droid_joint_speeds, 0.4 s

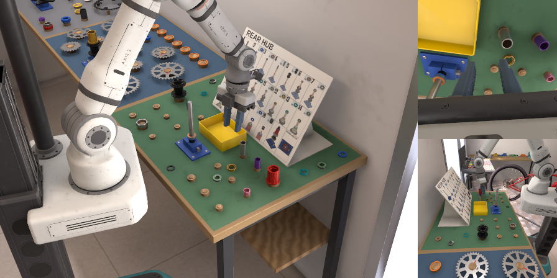R joints -18 29 117 -3 43 -12, 472 123 112, -14 -8 -99, 53 -85 -1, 34. Torso joints 536. Camera 106 -1068 1023, 19 77 -61, 97 -26 -3

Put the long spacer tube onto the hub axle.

[0.18, 0.04, 0.12, 0.10, -0.47, -0.26, 0.69, 0.000]
